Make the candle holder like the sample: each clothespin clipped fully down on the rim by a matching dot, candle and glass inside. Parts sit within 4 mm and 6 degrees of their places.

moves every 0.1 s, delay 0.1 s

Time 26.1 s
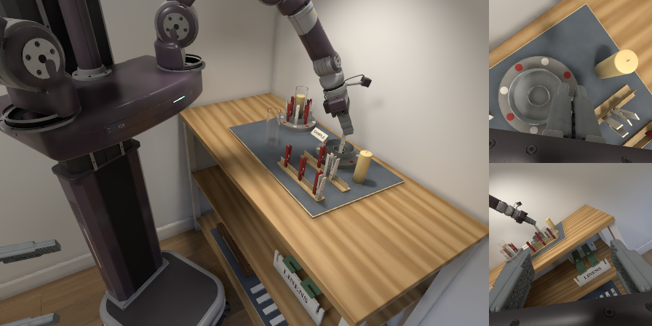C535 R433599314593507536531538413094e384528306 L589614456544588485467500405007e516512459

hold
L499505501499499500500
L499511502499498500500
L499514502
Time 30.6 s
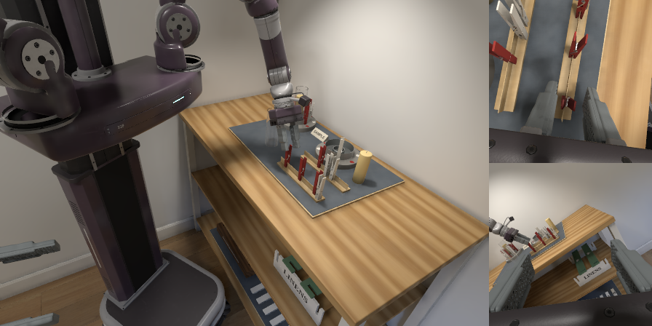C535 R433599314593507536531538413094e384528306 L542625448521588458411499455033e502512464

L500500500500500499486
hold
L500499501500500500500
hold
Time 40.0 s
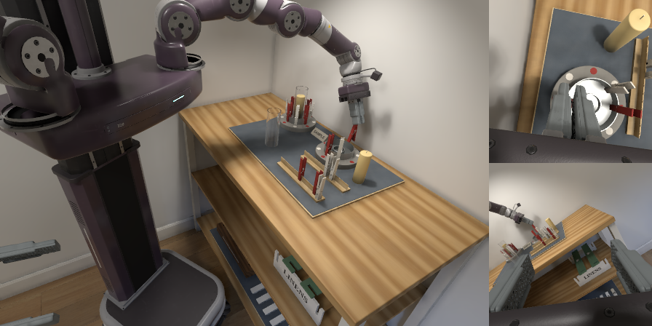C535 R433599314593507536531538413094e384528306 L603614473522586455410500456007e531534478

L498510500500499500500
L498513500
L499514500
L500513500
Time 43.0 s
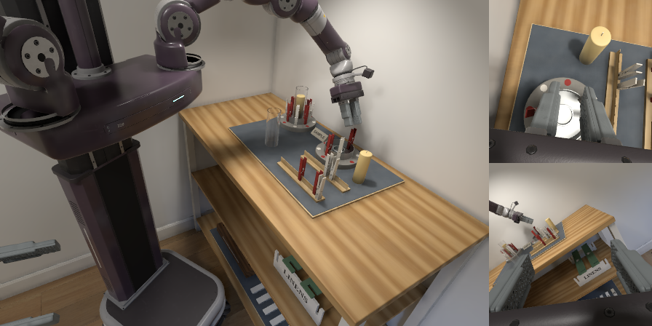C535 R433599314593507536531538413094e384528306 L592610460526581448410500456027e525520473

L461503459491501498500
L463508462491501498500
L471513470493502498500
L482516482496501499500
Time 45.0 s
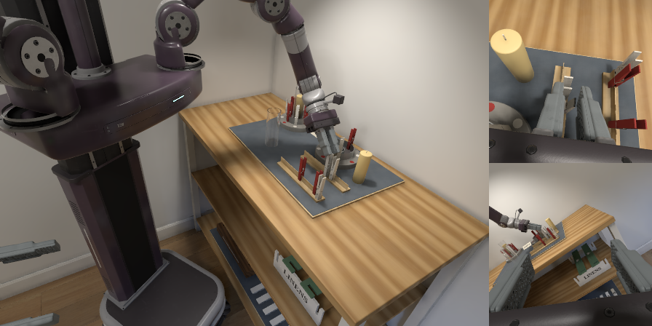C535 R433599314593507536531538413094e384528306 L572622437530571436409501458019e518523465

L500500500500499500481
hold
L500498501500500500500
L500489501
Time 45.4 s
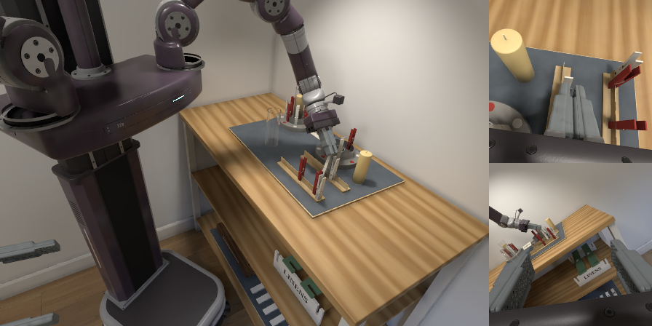C535 R433599314593507536531538413094e384528306 L572622437531571437409501458005e518523465

L500477502
L502463504500498500500
L504454508500496500500
L509453516499492500500
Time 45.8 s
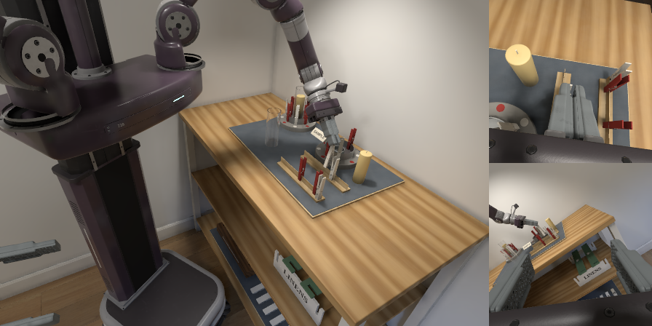C535 R433599314593507536531538413094e384528306 L573611438532571438410501456005e516515465

L515460525499487501500
L519474531499484501500
L521487533500482500500
L521495534500481500500
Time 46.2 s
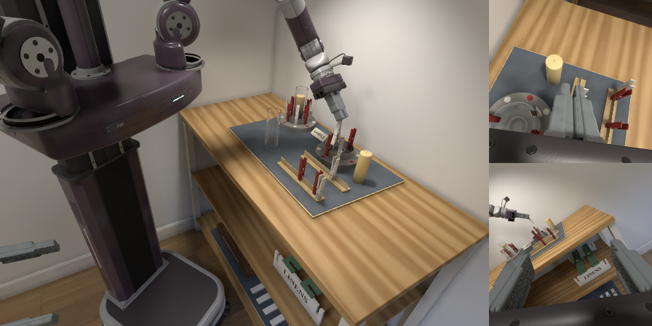C535 R433599314593507536531538413094e384528306 L579597449543571444421500439005e511504468

L521499534500481500500
L520500535500481500500
L520500535500481500500
L520504535501481500500
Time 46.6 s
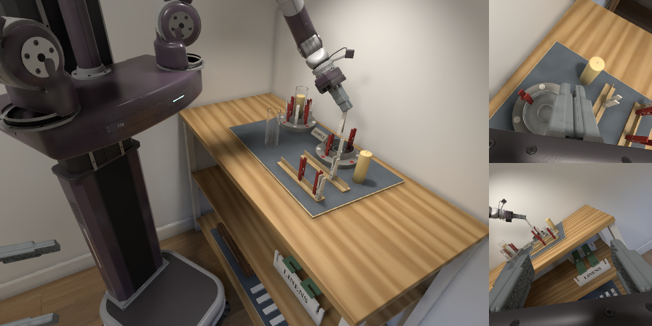C535 R433599314593507536531538413094e384528306 L587596464556571458440499420005e511504471

L520510535501482499500
L518521531500483499500
L515531525500486500500
L509531516501491500500
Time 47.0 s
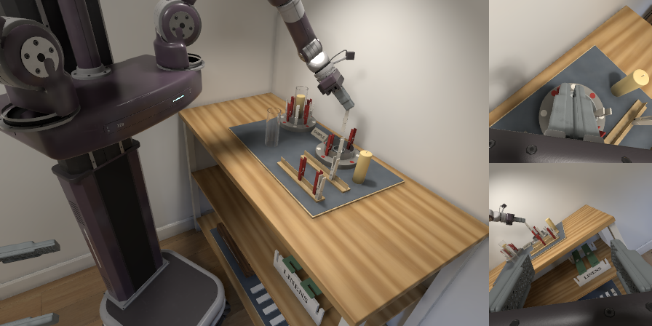C535 R433599314593507536531538413094e384528306 L594603478565571473462499407005e513509475

L503524507
L499513502
hold
L499499500
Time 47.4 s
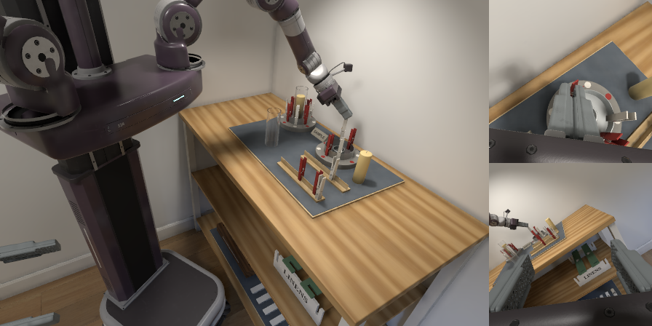C535 R433599314593507536531538413094e384528306 L596611481567571477467500406005e515518476

hold
L500500500
hold
L500502501500499500500
L499506502500498500500
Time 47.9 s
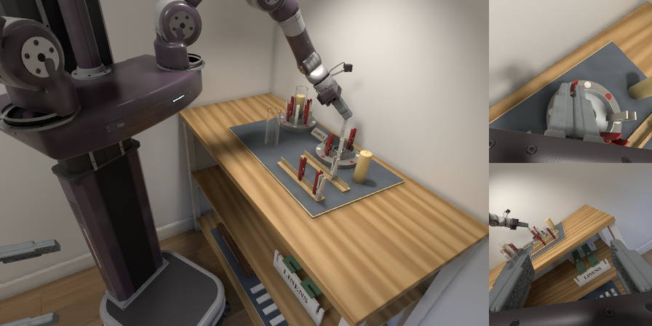C535 R433599314593507536531538413094e384528306 L596611481567571477467500406004e515518476

L499511501500498500500
L499514501
L499514501
L499513500
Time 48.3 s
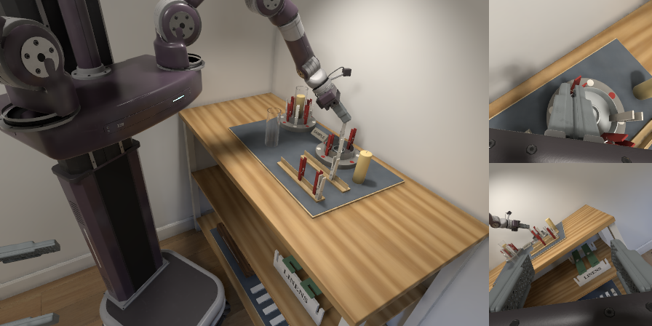C535 R433599314593507536531538413094e384528306 L596616481567571478469500405005e516522476

L500509500
hold
hold
hold
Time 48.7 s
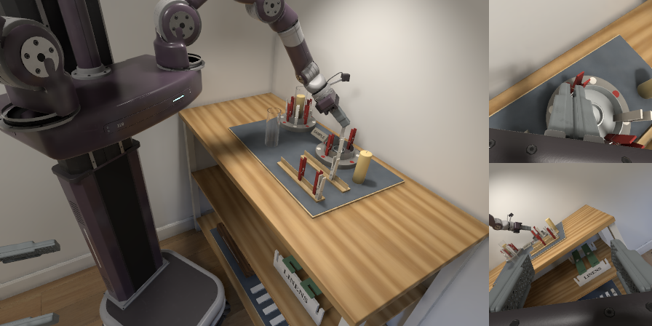C535 R433599314593507536531538413094e384528306 L596619481567571478469500405005e516525476

hold
L500500501
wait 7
L500500500500500500522
hold
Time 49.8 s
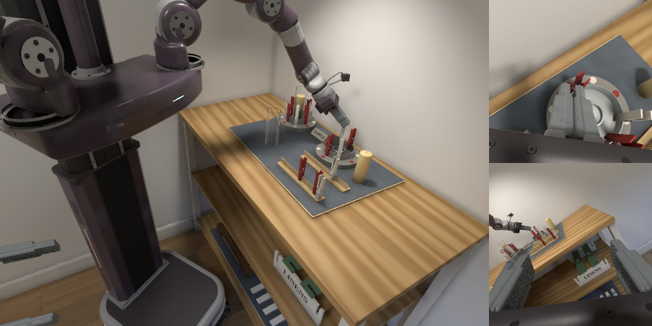C535 R433599314593507536531538413094e384528306 L596619481567571478469500405005e516525476

hold
L500499501
L499496500
L497488498500501500500
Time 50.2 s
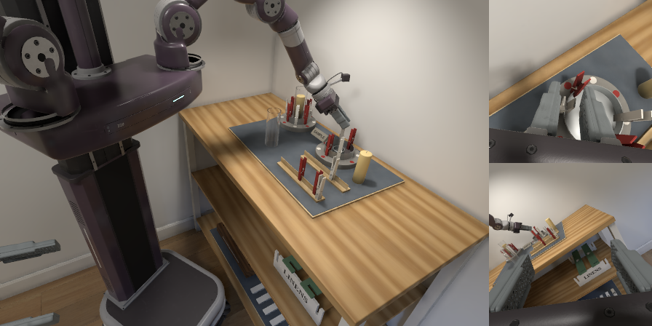C535 R433599314593507536531538413094e384528306 L596619481567571478469500405027e516525476

L493480494501503500500
L483476483502508502500
L473478472503513504503
L467486464504516504500
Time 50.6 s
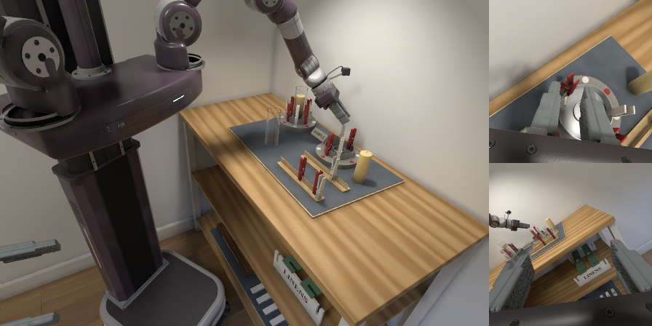C535 R433599314593507536531538413094e384528306 L593612478565572476464501407027e514517474

L464496462504517505504
L463500461504518505500
L462501462504518505500
L462501462504518505500
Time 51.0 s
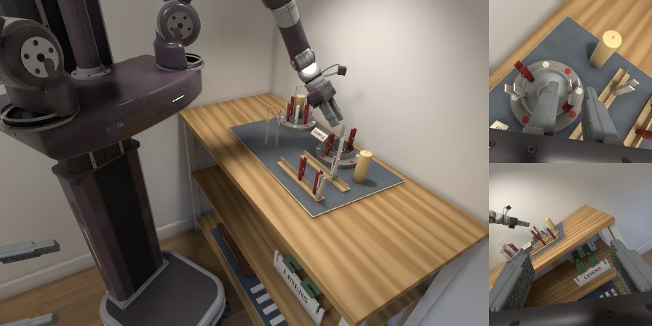C535 R433599314593507536531538413094e384528306 L579609461554578467443504418031e509508468

L462502462504519506500
L463502462504519506503
L463504463504518505500
L464508464504517505500
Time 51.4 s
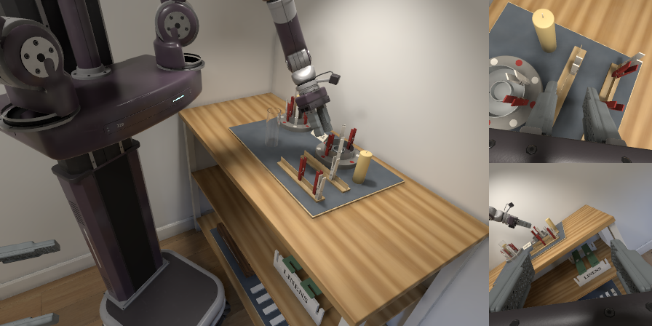C535 R433599314593507536531538413094e384528306 L565610444538583460424503435034e507502461

L467513468503516505500
L477517479502511503500
L487517490501506502500
L495509497
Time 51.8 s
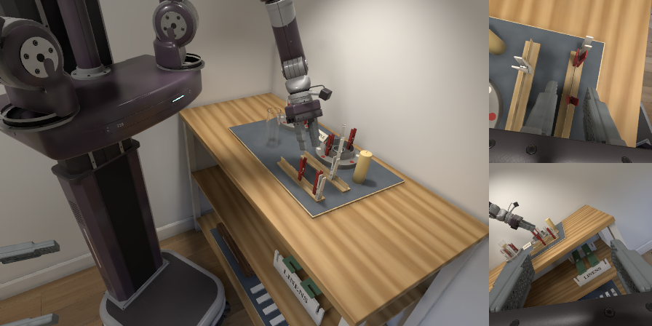C535 R433599314593507536531538413094e384528306 L552615430524587458412501453034e507503454

L498503500
hold
hold
L500505501500500499500
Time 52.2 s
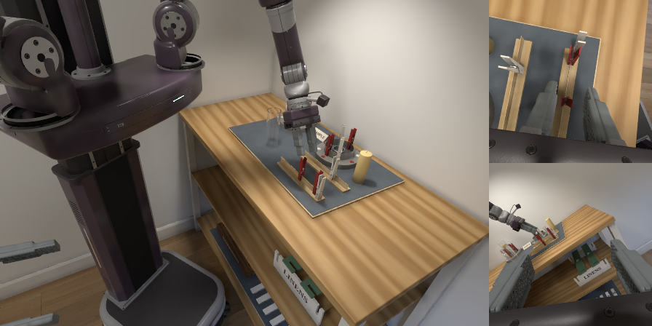C535 R433599314593507536531538413094e384528306 L551617429522588457411501455034e508504453

L500512501500499499500
L500514501
L500512501
L501510501
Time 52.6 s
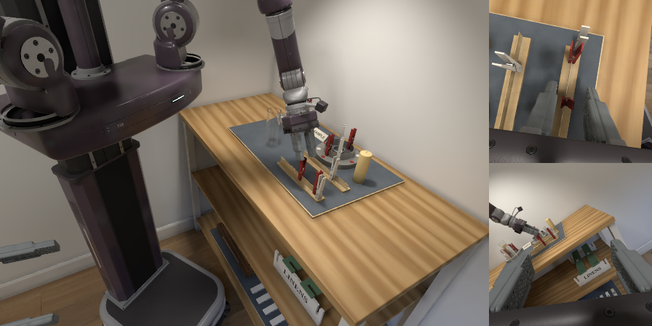C535 R433599314593507536531538413094e384528306 L551622429523588458411501454034e508508453

L500510501
L500506501
hold
hold
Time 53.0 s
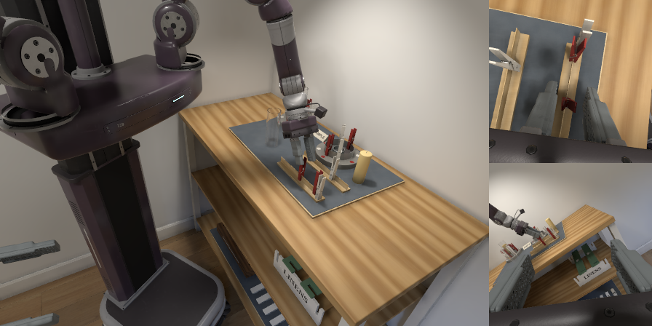C535 R433599314593507536531538413094e384528306 L551625429523588458411501454034e509512453

L500499501500500499485
hold
hold
hold
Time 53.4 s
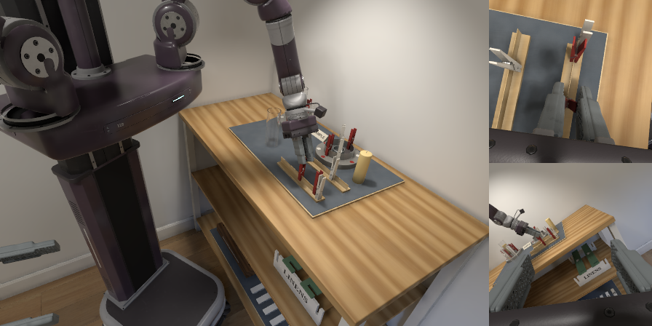C535 R433599314593507536531538413094e384528306 L552625429524587458411502454019e508512453

L499500501499500500482
hold
L500497501
L500488501
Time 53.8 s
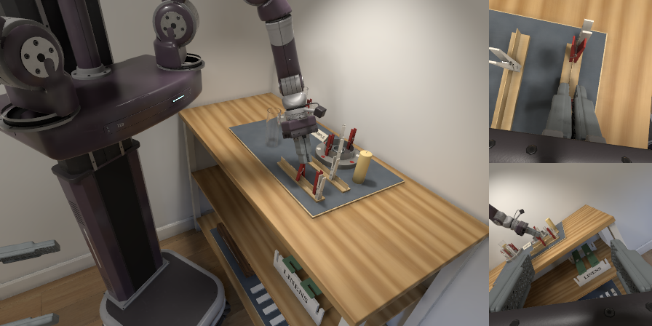C535 R433599314593507536531538413094e384528306 L551625429524587457411502454007e508512453

L500476501
L502462503500498500500
L504454506500495501500
L508454512500490501500
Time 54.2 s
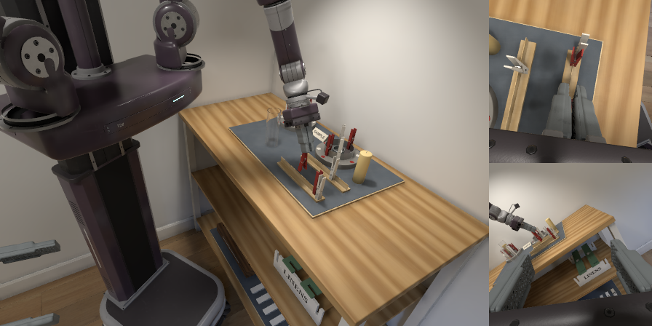C535 R433599314593507536531538413094e384528306 L552613430525587458412502452007e506504453

L513461517500486501500
L517476520500483501500
L519489522500481500500
L518496522500481500500
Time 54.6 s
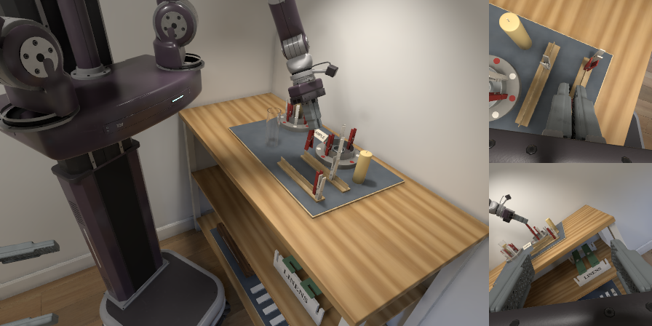C535 R433599314593507536531538413094e384528306 L557600437533587464425501434007e502491455

L518499522500481500500
L517500523500481500500
L517499523500481500500
L517499523500481500500
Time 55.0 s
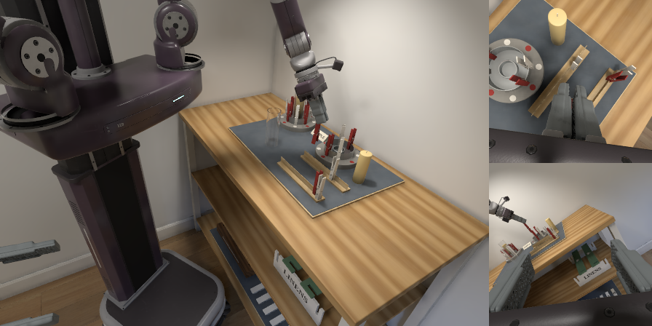C535 R433599314593507536531538413094e384528306 L564599447541587474446500416007e502491457

L517500522500481500500
L517499522500481500500
L517499523501481500500
L517499523501481500500
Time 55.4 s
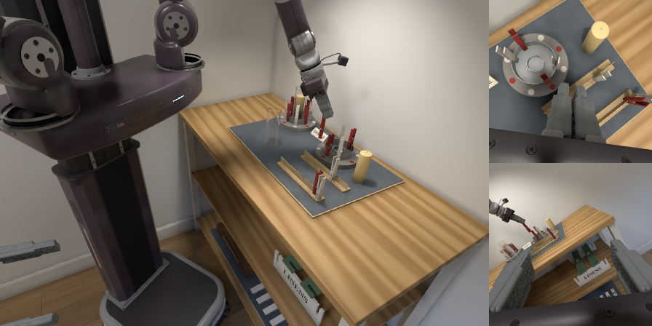C535 R433599314593507536531538413094e384528306 L571599457547587486472500404007e505491459

L516500522500481500500
L516500522500481500500
L516499523500481500500
L515499523500481500500
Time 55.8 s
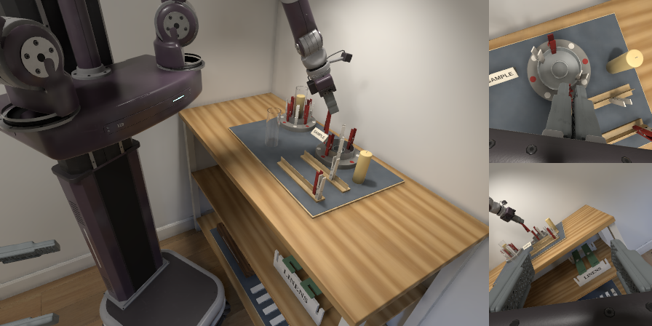C535 R433599314593507536531538413094e384528306 L577599467548588499499499400007e509492460

L515500523500481500500
L515502522501481499500
L515507522501482500500
L514519520500483500500
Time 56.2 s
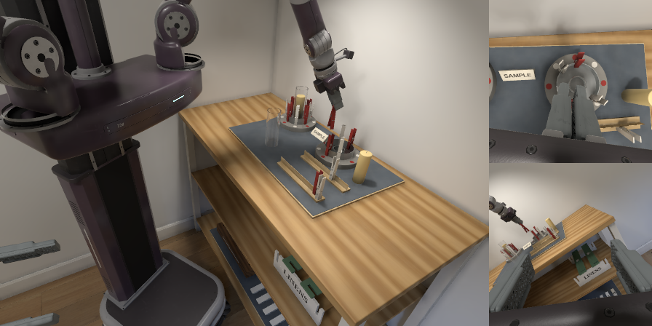C535 R433599314593507536531538413094e384528306 L583600476547588513528499404007e515493462

L512531517500486500500
L508531510500491499500
L503523504
L500512501
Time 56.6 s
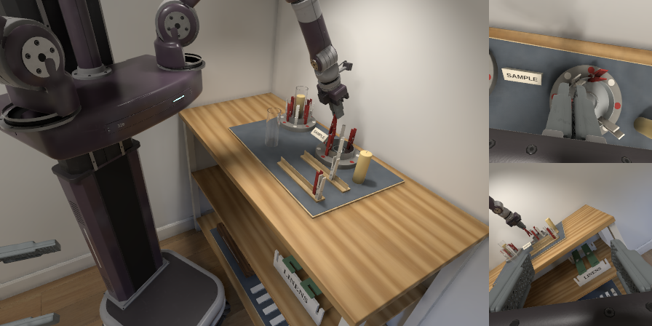C535 R434599314593507536531538413094e384528306 L587612483543588520544499410007e522504463

hold
hold
hold
L498505500501499501500
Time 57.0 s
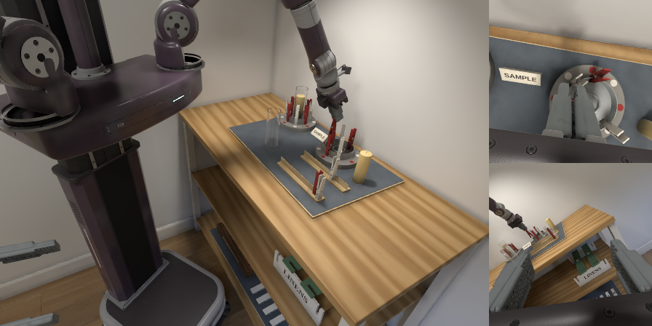C535 R433599314593507536531538413094e384528306 L587614483544588520544499410007e521508463

L498510500
L498513500501499500500
L499514500
L499514500
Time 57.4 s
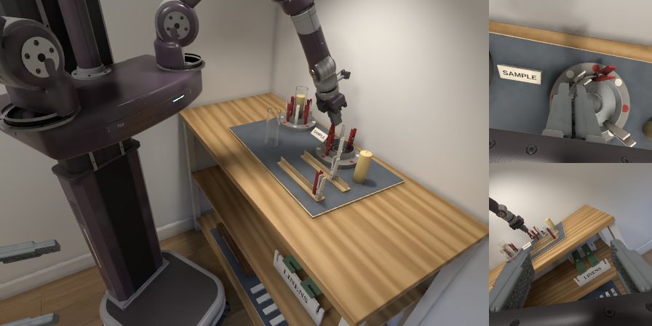C535 R433599314593507536531538413094e384528306 L587619482543588522545501411007e522511462

L499511501
L499506501
hold
hold
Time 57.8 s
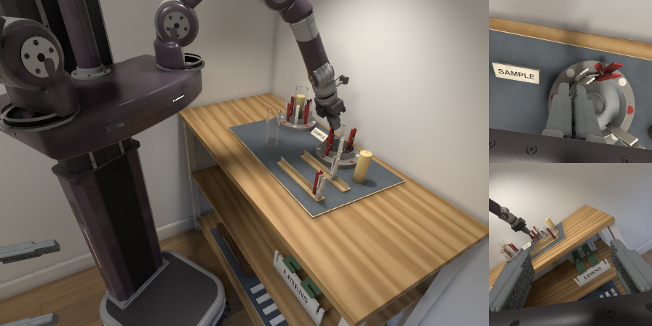C535 R433599314593507536531538413094e384528306 L587622482543587522545501411007e521516462

hold
L500500501500500500500
hold
hold
hold
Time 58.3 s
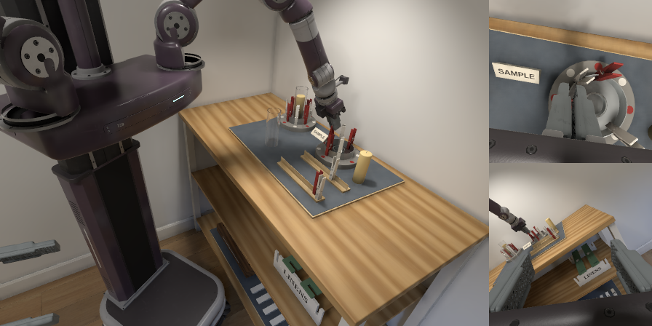C535 R433599314593507536531538413094e384528306 L587622482543587523545501411007e521516462

hold
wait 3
L500500501500500500520
hold
hold
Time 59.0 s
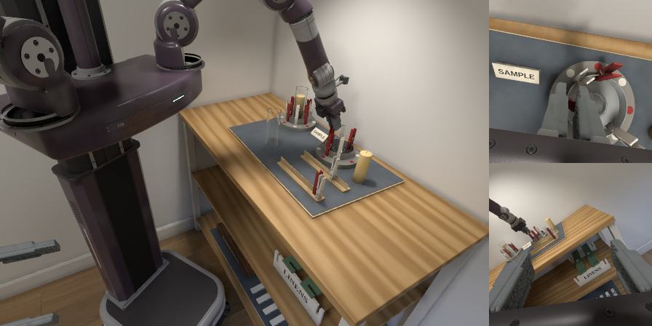C535 R433599314593507536531538413094e384528306 L587622482543587523545501411025e521516462

hold
hold
L499492500
L498483499500501501500
L494475490499504502500
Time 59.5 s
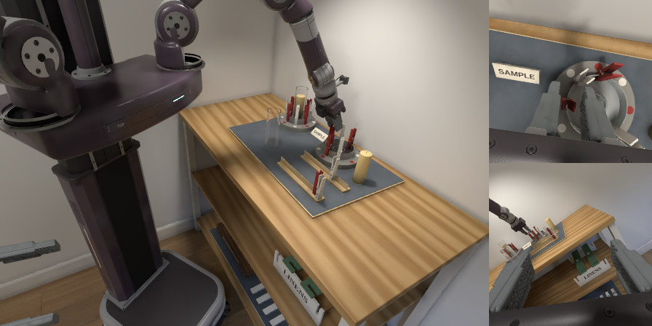C535 R433599314593507536531538413094e384528306 L587621482543587523545501411027e521515462

L489472478499510503500
L484478468499514503500
L480490462499517504500
L479498460498518505500
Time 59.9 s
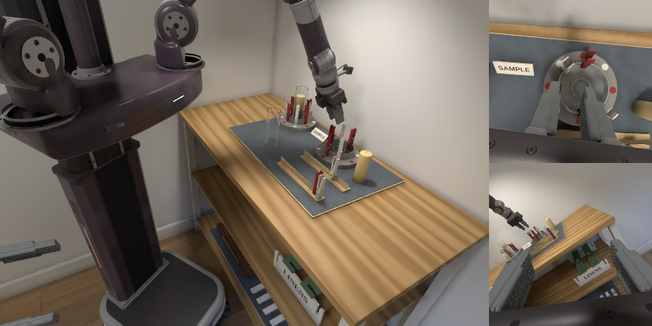C535 R433599314593507536531538413094e384528306 L583611474543589516534501406027e519503459

L479501459498519505500
L480501461498519504500
L481500463497519502500
L484500469496519499500
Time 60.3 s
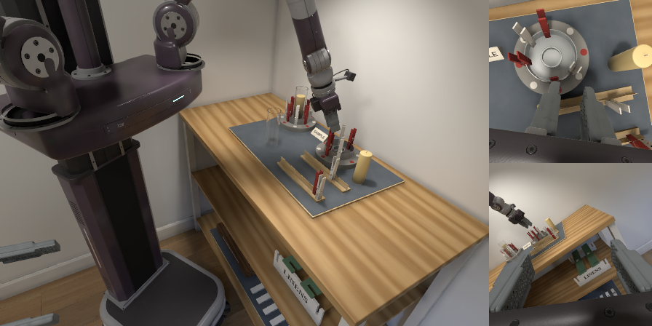C535 R433599314593507536531538413094e384528306 L576611456540592503507501400027e517498453

L487500474496519497500
L490499478495518495500
L492499479494517494500
L492499480494517493500
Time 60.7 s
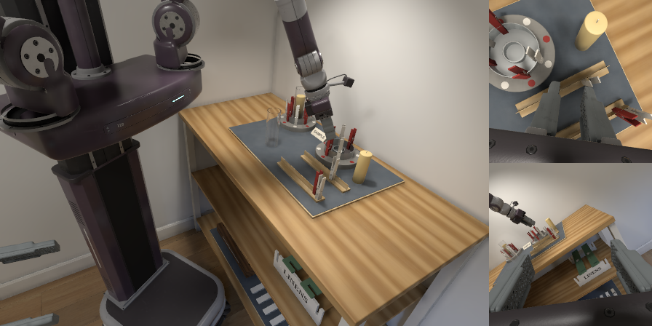C535 R433599314593507536531538413094e384528306 L571611444543590488480496402027e509500451

L492499481494517493500
L491498482494517493500e490508503
L491498482495517493500e498504503
L492498482495517493500e502503502
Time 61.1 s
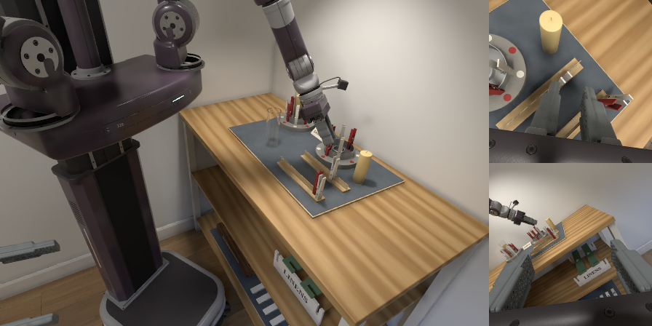C535 R433599314593507536531538413094e384528306 L568610435547583470456493411027e502505452

Re500500501 L492499481494517493500e507503502
L491498481494517493500
L491498482494517493500
L490499482494517494500
